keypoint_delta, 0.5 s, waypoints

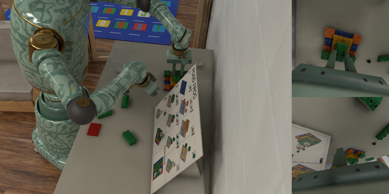R 36 979 985, 39 87 30, -61 0 79, 0. L 150 989 1131, 0 100 -1, -100 0 4, 25. Base. Camera 1790, 0 71 70, 100 0 0

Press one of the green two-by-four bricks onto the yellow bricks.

R534538570538464534537464534 L500501500526499499476499501 B500500500
